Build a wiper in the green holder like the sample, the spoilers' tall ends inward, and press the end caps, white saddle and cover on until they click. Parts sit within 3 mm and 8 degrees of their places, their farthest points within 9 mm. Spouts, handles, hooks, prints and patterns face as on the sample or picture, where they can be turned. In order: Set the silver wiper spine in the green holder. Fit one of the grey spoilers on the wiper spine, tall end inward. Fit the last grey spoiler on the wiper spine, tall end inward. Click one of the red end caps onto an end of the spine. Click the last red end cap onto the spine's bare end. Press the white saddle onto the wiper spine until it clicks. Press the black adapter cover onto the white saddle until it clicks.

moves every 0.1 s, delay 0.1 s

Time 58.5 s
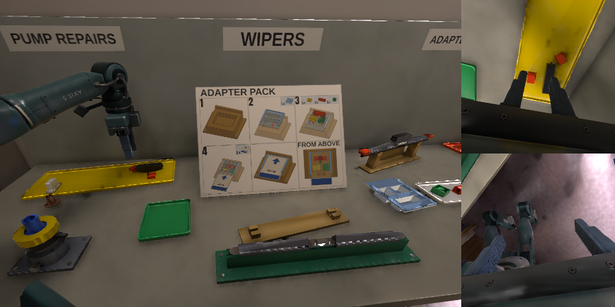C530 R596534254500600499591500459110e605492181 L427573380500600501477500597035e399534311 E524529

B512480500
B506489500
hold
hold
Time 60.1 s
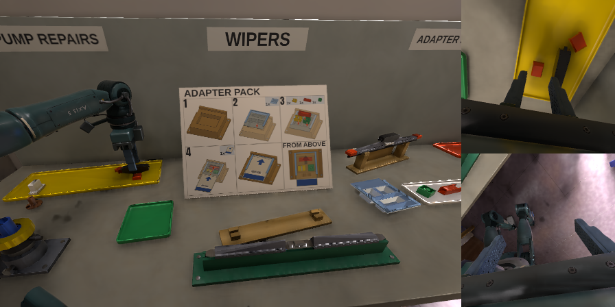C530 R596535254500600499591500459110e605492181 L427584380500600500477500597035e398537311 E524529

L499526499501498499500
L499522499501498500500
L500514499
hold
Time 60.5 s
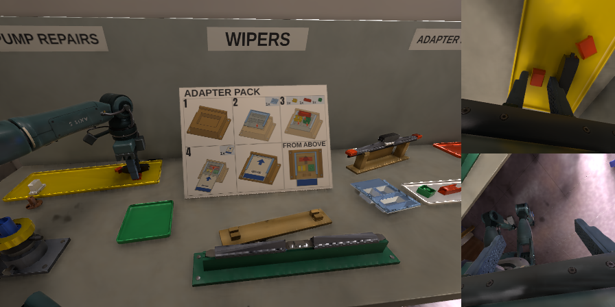C530 R596535254500600499591500459110e605492181 L427593380501600501474499597031e396539310 E524529

hold
L500499500500500500478
hold
hold
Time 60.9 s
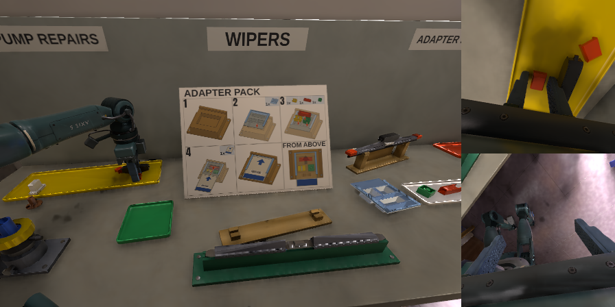C530 R596535254500600499591500459110e605492181 L427594380500600501474499597025e396540310 E524529

hold
hold
hold
L500490500
L501479499500501500500
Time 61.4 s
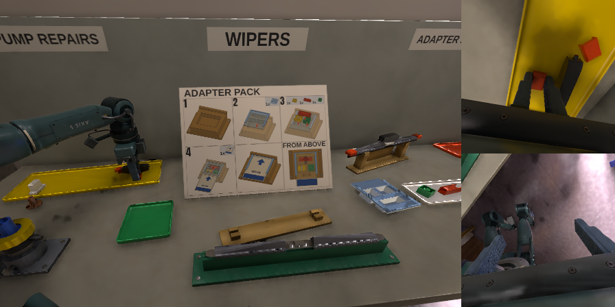C530 R596535254500600499591500459110e605492181 L427594380500600501474499597019e396540310 E524529

L507465495500505500500
L514459488499511500500
L527467475499521500500
L538480464500531500500
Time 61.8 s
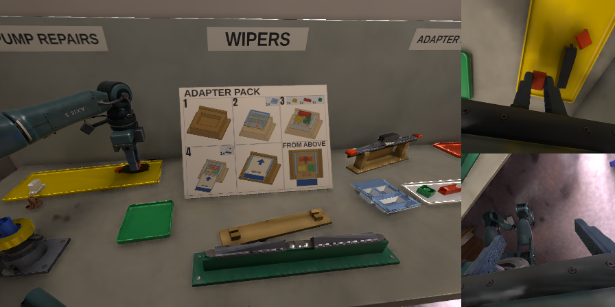C530 R596535254500600499591500459110e605492181 L430582377501600501481499598019e396537310 E524529

L547492458500537500500e496495495
L552497459499540500500
L556500461499541500500
L558501464499542499500
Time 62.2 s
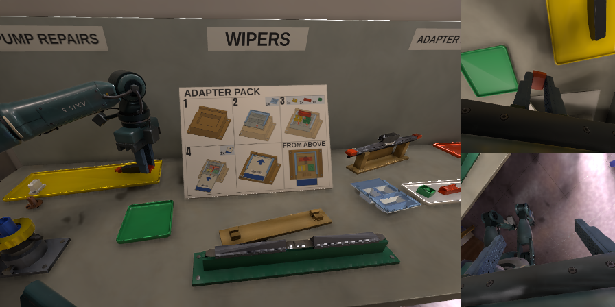C530 R596534254500600499591500459110e605492181 L447576362500600501530499595019e395535308 E524529

L559501467499542499500
L560500470499542500500
L561500472500542500500e537488524
L562500475500541499500e542488524
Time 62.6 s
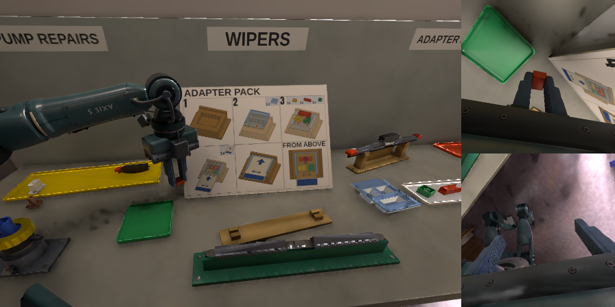C530 R596534254500600499591500459110e605492181 L471576348500600500579500562019e404533316 E524529

L563500477500541499500e546490523
L564500479500541499500e553493522
L564500481500541500500e557494519
L564499483500541500500e560495515
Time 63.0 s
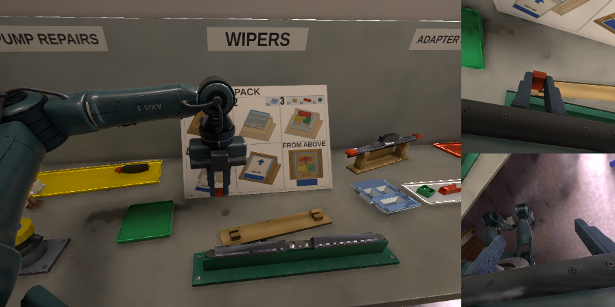C530 R596535254500600499591500459110e605492181 L498576338500600500600500506019e423528325 E524529

L565500484500541499500e562497510
L565500485500541499500
L566500485500541499500
L566500485501541500500
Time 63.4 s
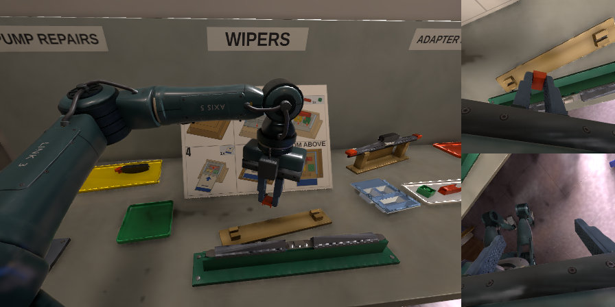C530 R596535254500600499591500459110e605492181 L525576331500600499586500449019e449527330 E524529

L565500485501541499500
L563500486501540499500
L556502488500535499500
L547503490500529499500
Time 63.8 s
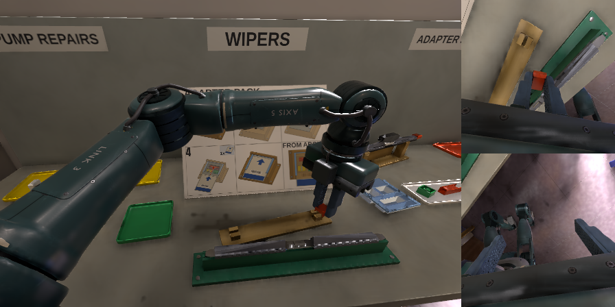C530 R596535254500600499591500459110e605492181 L551576324499600499544500410019e476528326 E524529

L533504494501521499500
L520505497501513499500
L509504500501506500500
L503502501500502500500
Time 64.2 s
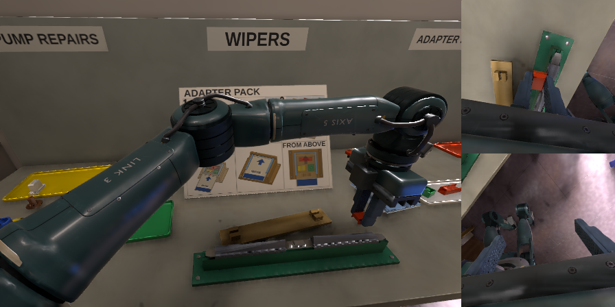C530 R596535254500600499591500459110e605492181 L566578321500600500512500401019e491530319 E524529

hold
hold
hold
hold
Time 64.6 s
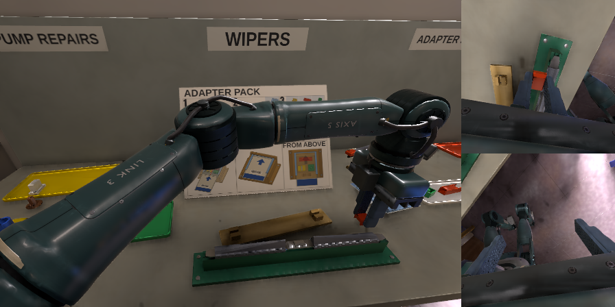C530 R596535254500600499591500459110e605492181 L567578321500600500511500401019e492530318 E524529

L507503496
L514506492
L520509488
L520509488501500500500
L514511492
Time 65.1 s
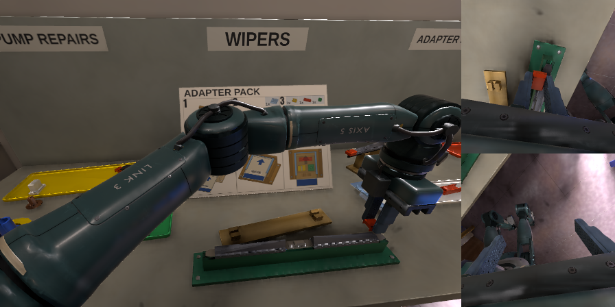C530 R596535254500600499591500459110e605492181 L572580318500600500511500401019e497532315 E524529

L506511497
L497507499
L491503499
L493502499
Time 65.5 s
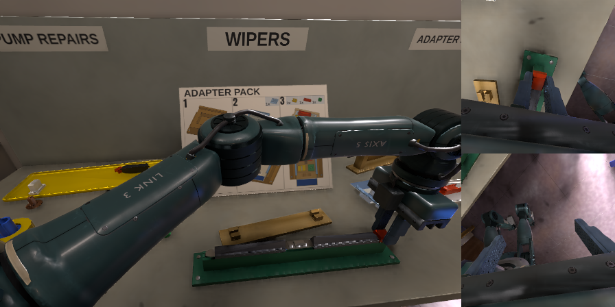C530 R596535254500600499591500459110e605492181 L575584316500600500511501401019e500534313 E524529

L497505500
L499508500
L499511500
L499511500
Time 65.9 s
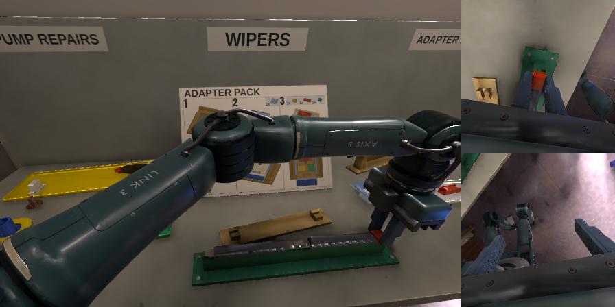C530 R596535254500600499591500459110e605492181 L574585316501600501511501401019e498534315 E524529

hold
hold
L499505500
L500501500500500500516
L500500500
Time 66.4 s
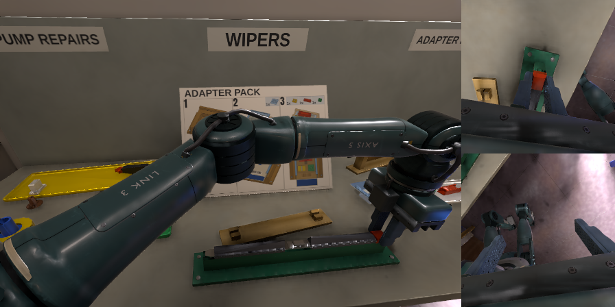C530 R596535254500600499591500459110e605492181 L574585316500600501511501401019e499534315 E524529

hold
hold
hold
hold
L499491500
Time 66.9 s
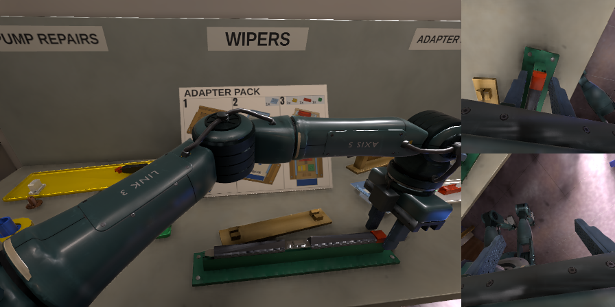C530 R596534254500600499591500459110e605492181 L574585316500600501511501401035e498534315 E524529

L496484501500498500500
L486481504500490500500
L472485508500481500500
L456489513500471500500
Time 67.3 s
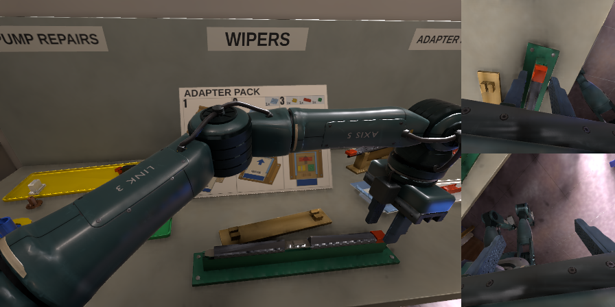C530 R596535254500600499591500459110e605492181 L572580316500600501516501401035e496531316 E524529

L445495516499463499500
L439498518499459499500
L437500518499458500500
L436500518499457501500e437494513
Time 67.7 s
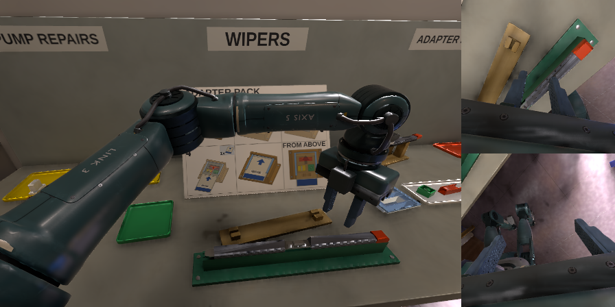C530 R596535254500600499591500459110e605492181 L551577322501600501560500420035e475528326 E524529

L436501518499457501500
L436501518499457500500
L436501518499457500500
L436500519499457500500
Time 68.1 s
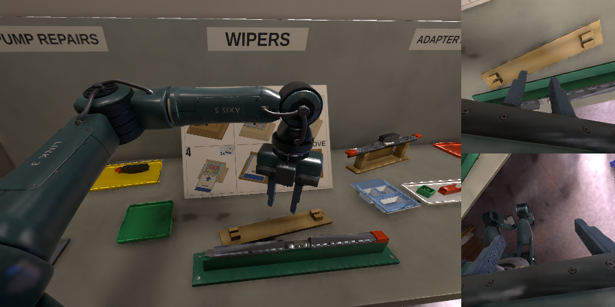C530 R596535254499600499591500459110e605492181 L525577330501600501595499469035e448527330 E524529

L436500519499457501500
L437501519499457501500
L437501519500458500500e445504479
L437500521500458500500
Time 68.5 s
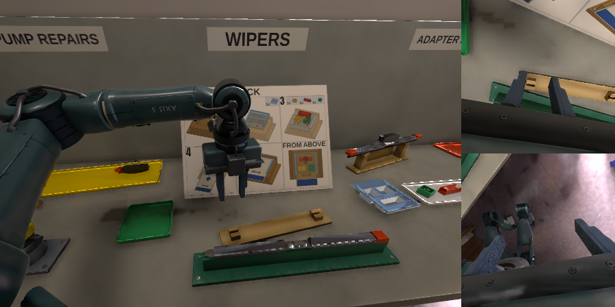C530 R596535254500600499591500459110e605492181 L498577338501600500595499530035e423529325 E524529

L438500522500457500500
L440501524499457501500
L441501526499458500500
L441500528500458500500
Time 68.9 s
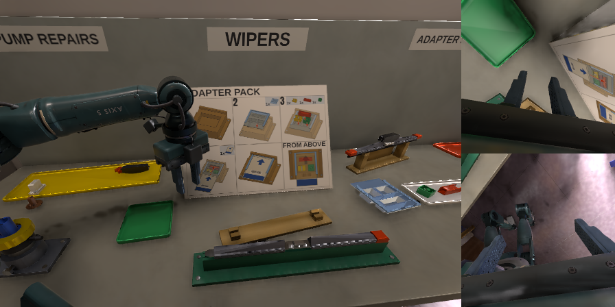C530 R596535254500600499591500459110e605492181 L473577347501600501560499580035e404532315 E524529

L441500529500458500500
L443500531500458501500
L444500533499458501500
L445500536500458500500e495498494
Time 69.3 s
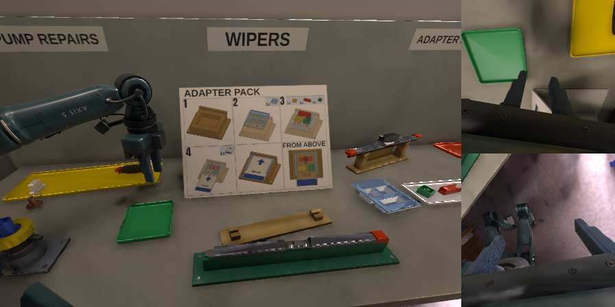C530 R596535254500600499591500459110e605492181 L448577359501600501504499600035e394536307 E524529

L446501539500458500500e501497501
L447500542500458500500e507497507
L450502543500459501500e514496514
L456506540501463501500
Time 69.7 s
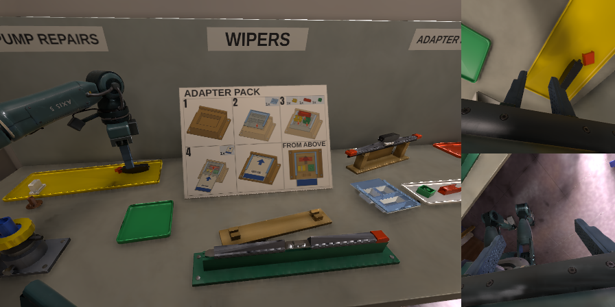C530 R596535254500600499591500459110e605492181 L425577374502600500445501584035e394536307 E524529

L464512534501470501500
L476517523500480501500
L488517514500489501500
L497511506
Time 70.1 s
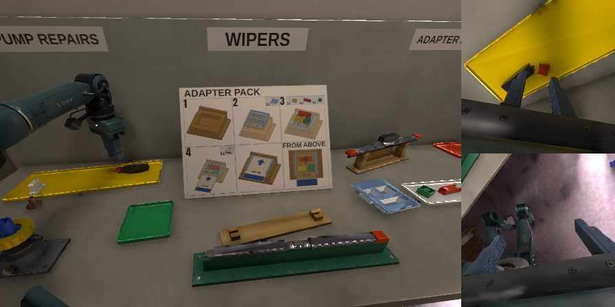C530 R596535254500600499591500459110e605492181 L410581388501600500415501552035e401536313 E524529

hold
hold
hold
L498502502501500500493
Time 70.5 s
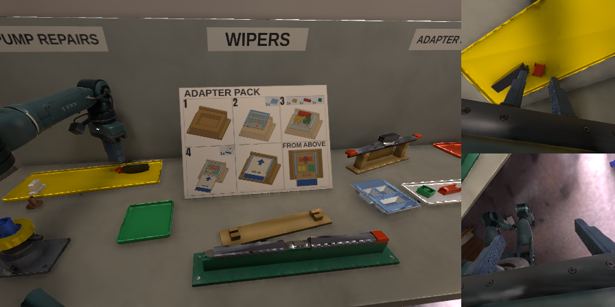C530 R596535254500600499591500459110e605492181 L409584389500600500413500549035e402536314 E524529

L495505504
L494508505
L495511504
L497513502
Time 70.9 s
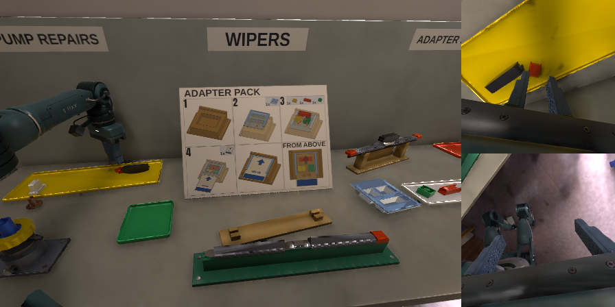C530 R596535254500600499591500459110e605492181 L407587391501600501413500549028e402537315 E524529

L499513500
L503509498
L505504497
L506501497
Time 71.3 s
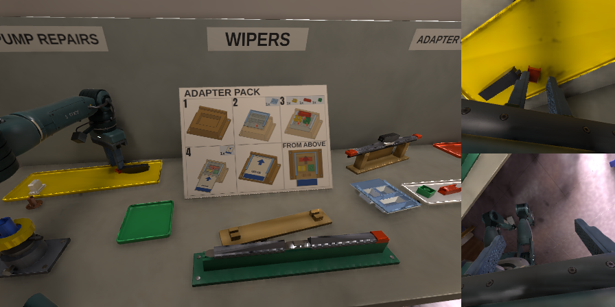C530 R596535254500600499591500459110e605492181 L407591390500600501413500549028e402539315 E524529

L505501497
L504503498500501500500
L501505500
L500507501
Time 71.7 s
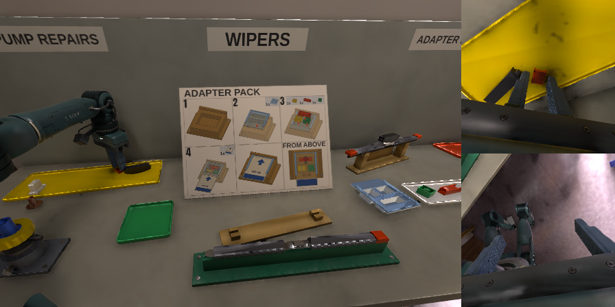C530 R596535254500600499591500459110e605492181 L409592390500600501413500550028e401539314 E524529

L500508500
L500505500
hold
hold
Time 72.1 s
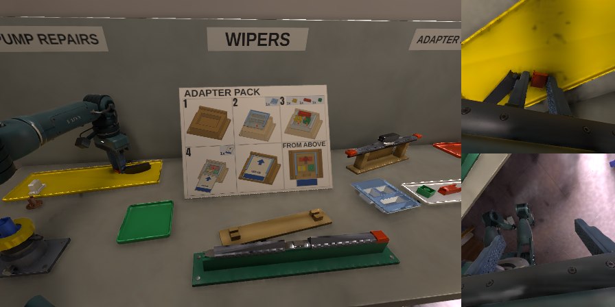C530 R596535254500600499591500459110e605492181 L409594390500600501413500550028e401540314 E524529

L500500500500500500481
hold
hold
hold
hold
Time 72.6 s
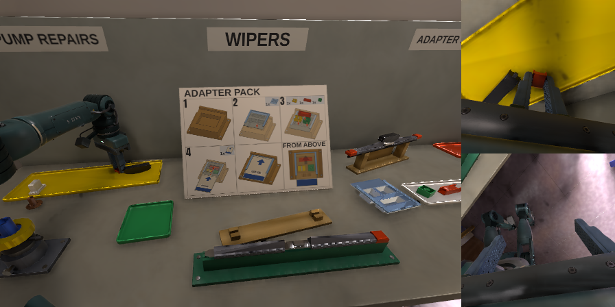C530 R596535254500600499591500459110e605492181 L409594390500600501413500550020e401540314 E524529

hold
L500490500
L501479499500501500500
L506466494500508500500
L512461489500517500500
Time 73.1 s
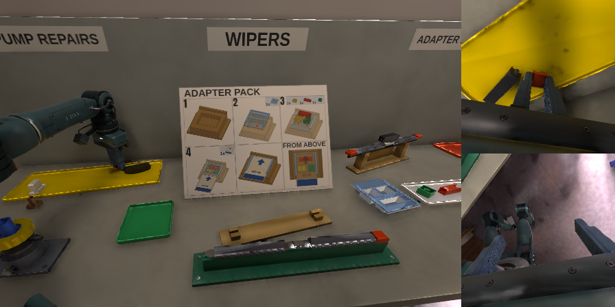C530 R596535254500600499591500459110e605492181 L409590390501600501413500550019e401539314 E524529

L519467481500528500500
L524479476499537501500
L526491473499541500500
L527497473499542500500e488501488
